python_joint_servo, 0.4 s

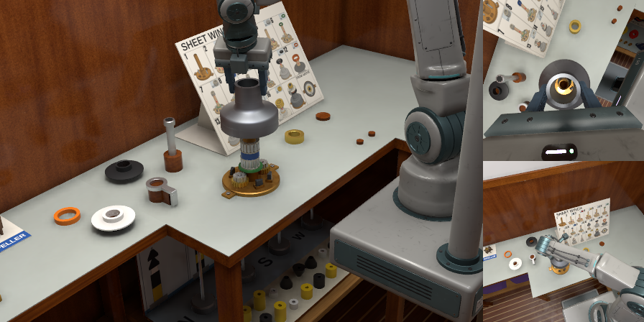R joints 19 8 54 111 -28 69 -71, 441 141 236, 16 -29 -94, -88 -47 -1, 58. Torso joints 492. Base. Camera -462 1132 806, 60 -64 -49, -74 -67 -4
arm.servo_j([0.333, 0.143, 0.950, 1.941, -0.488, 1.203, -1.241])
arm.gripper.move(0.058)
torso.move(0.492)
base.move(0.000, 0.000, 0.000)

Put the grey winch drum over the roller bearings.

arm.servo_j([0.274, 0.228, 0.918, 2.035, -0.588, 1.096, -1.109])
arm.gripper.move(0.045)
